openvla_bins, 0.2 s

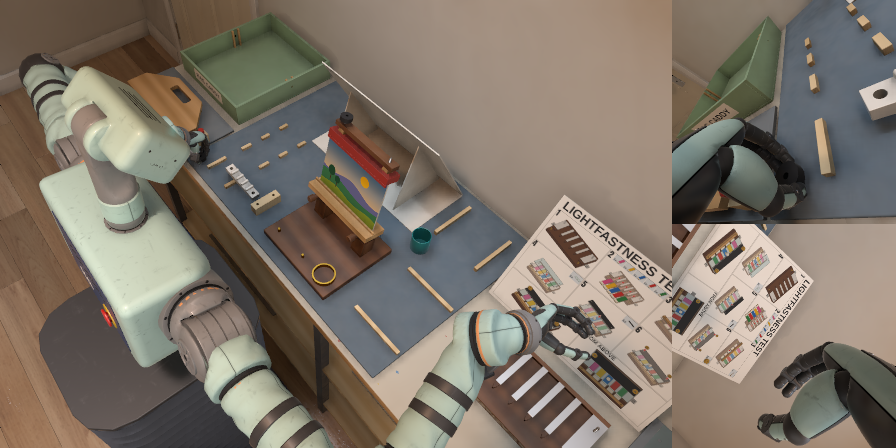R 385 185 868, 88 47 7, 32 -68 66, 29, tips 12 18 104, 18 60 105, 4 60 105. L -379 -188 1568, 0 58 81, -36 76 -54, 20, tips 13 -25 103, 17 -57 105, 3 -58 104. Base. Camera 1192, 1 -58 -81

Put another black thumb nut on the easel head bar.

128 128 128 128 128 128 93 128 128 128 128 128 128 128 128 128 131 119 115 128 128 129 14 127 129 129 128 128 128 128 128 128 128 128 128
